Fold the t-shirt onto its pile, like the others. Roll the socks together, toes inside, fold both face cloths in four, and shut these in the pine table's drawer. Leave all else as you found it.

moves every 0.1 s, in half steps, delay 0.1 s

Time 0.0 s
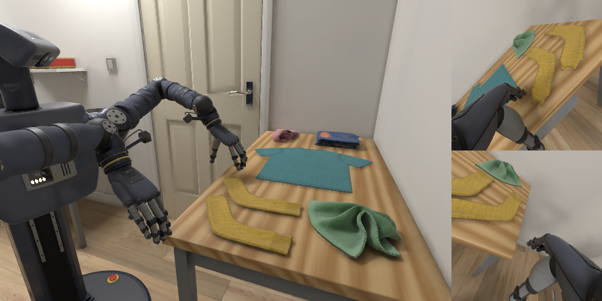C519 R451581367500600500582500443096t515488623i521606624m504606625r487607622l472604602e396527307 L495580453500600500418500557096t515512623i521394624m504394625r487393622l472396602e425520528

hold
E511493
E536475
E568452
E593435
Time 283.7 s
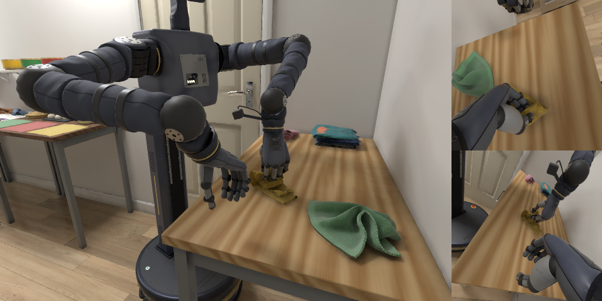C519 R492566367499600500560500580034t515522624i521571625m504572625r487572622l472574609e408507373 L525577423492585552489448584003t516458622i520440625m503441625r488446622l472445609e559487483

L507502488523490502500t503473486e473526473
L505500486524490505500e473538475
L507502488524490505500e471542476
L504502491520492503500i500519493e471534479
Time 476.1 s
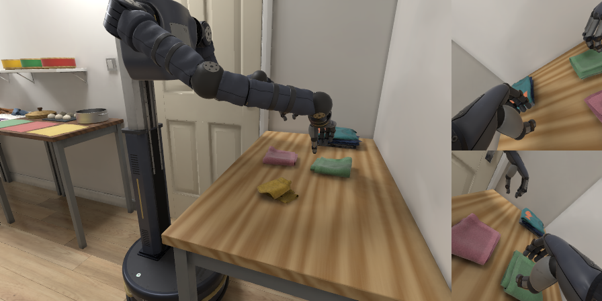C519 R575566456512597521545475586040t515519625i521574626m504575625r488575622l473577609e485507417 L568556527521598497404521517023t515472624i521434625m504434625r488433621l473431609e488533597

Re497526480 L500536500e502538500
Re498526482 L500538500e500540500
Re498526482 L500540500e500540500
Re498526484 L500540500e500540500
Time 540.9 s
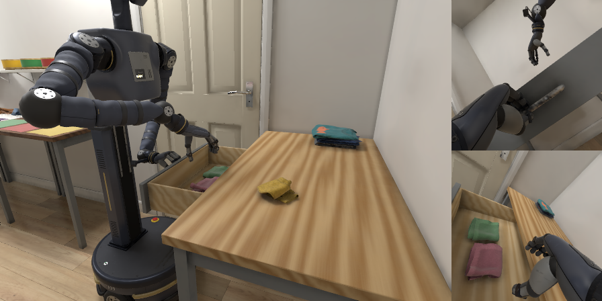C519 R473575468515598509585482550077t515501624i521593626m504593625r487593622l473594607e387520396 L436614522572558462449581528000t516458622i519444624m505445624r488445621l472442609e395557610

R527482473499532503500t500498500i500502500m500502500r500502500l500502499e512506505
R533488471499532503500e519508507
R535490470500532500500t501498500i500502500m500503500r500502500l499504498e519512509
R533490471500532500500
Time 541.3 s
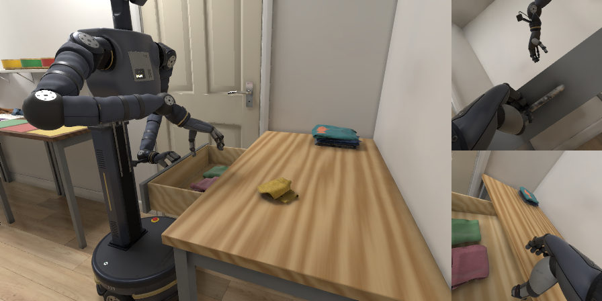C519 R479570461516599505595483528081t514499624i521595626m504595625r487596622l473594607e389522397 L436614522572558462449581528000t516458622i519444624m505445624r488445621l472442609e395557610

R532490469501532502500t500498500i500502500m500503500r500502500l499504498
R533490471501532502500
R533490471498532501500t500498500i500502500m500502500r500502500l499505498
R533488471498530501500l499505498
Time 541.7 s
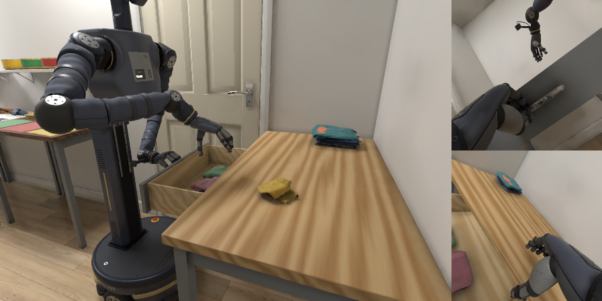C519 R487568454515599502599485504086t515496624i521597626m504598625r487598622l473594607e393525400 L436614522572558462449581528000t516458622i519444624m505445624r488445621l472442609e395557610

R532488469499530503500t500498500i500502500m500502500r500503499l499505498
R532490469501532502500t500498500
R533490471500532500500t500498500i500502500m500502500r500503500l500502499
R533488471498532501500
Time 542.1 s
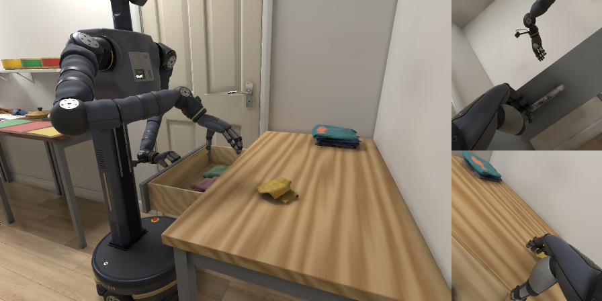C519 R495566447513599499597487480091t515494624i521600625m504600625r487600621l472600605e400527403 L436614522572558462449581528000t516458622i519444624m505445624r488445621l472442609e395557610

R533488471499532503500t500498500i500502500m500502500r500502500l500502499
R533490471500532500500
R535490470500530500500t500498500i500501500m500502500r500501500e539498517
R534496468500530500500e539496519
